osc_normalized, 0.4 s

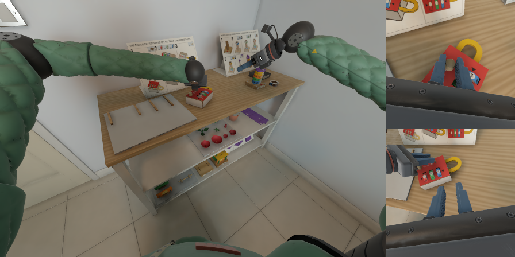R 751 -284 201, 53 57 -63, 73 -68 0, 20. L 830 -86 87, 77 -14 -62, -19 -98 0, 19. Base. Camera 144 -10 410, 72 -6 -69, -8 -100 0

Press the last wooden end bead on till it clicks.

[0.000, 0.000, 0.000, 0.000, 0.000, 0.000, 0.63, 0.057, -0.007, -0.017, 0.000, 0.000, 0.000, 1.00, 0.000, 0.000, 0.000]
